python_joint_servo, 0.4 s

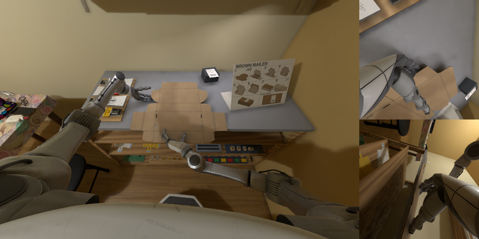R joints 23 26 -77 91 -70 -31 35, 514 72 824, 94 9 -33, -5 99 12, 104, tips 9 -10 133, 24 112 135, 6 112 136, -11 113 131. L joints 44 34 -19 51 86 -67 92, 796 280 899, 27 -96 -11, -22 -17 96, 104, tips 9 10 133, 25 -112 135, 6 -112 136, -11 -113 131. Torso joints 801. Base. Head 5 53. Camera 130 8 1491, 60 5 -80, 9 -100 0
right.servo_j([0.405, 0.447, -1.343, 1.583, -1.229, -0.547, 0.610])
right.gripper.move(0.104)
right.move_thumb(0.009, -0.010, 0.133)
right.move_index(0.024, 0.112, 0.135)
right.move_middle(0.006, 0.112, 0.136)
right.move_ring(-0.011, 0.113, 0.131)
left.servo_j([0.768, 0.592, -0.332, 0.890, 1.500, -1.169, 1.608])
left.gripper.move(0.104)
left.move_thumb(0.009, 0.010, 0.133)
left.move_index(0.025, -0.112, 0.135)
left.move_middle(0.006, -0.112, 0.136)
left.move_ring(-0.011, -0.113, 0.131)
torso.move(0.801)
base.move(0.000, 0.000, 0.000)
head.move(0.089, 0.921)

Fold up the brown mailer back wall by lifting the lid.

right.servo_j([0.404, 0.447, -1.342, 1.580, -1.233, -0.545, 0.616])
right.move_index(0.025, 0.112, 0.135)
left.servo_j([0.792, 0.515, -0.336, 0.880, 1.495, -1.150, 1.644])
left.move_middle(0.006, -0.112, 0.135)
head.move(0.091, 0.920)
